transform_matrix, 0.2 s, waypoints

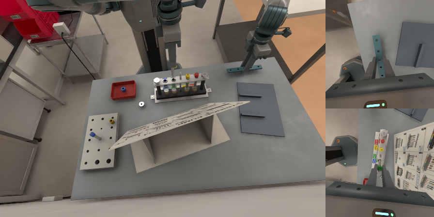R 591 -34 234, 0 0 -100, 97 -25 0, 16. L 596 349 36, -1 0 -100, 97 -25 -1, 23. Camera 992 -161 659, -47 6 -88, 32 94 -10
right matrix: 0.251 0.968 0.001 0.591 0.968 -0.251 -0.005 -0.034 -0.004 0.002 -1.000 0.234; gripper: 0.016
left matrix: 0.250 0.968 -0.006 0.596 0.968 -0.250 0.000 0.349 -0.002 -0.005 -1.000 0.036; gripper: 0.023

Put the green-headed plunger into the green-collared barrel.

right matrix: 0.251 0.968 0.002 0.591 0.968 -0.251 0.000 -0.033 0.000 0.002 -1.000 0.225; gripper: 0.000
left matrix: 0.250 0.968 -0.005 0.596 0.968 -0.250 0.001 0.349 0.000 -0.006 -1.000 0.036; gripper: 0.013
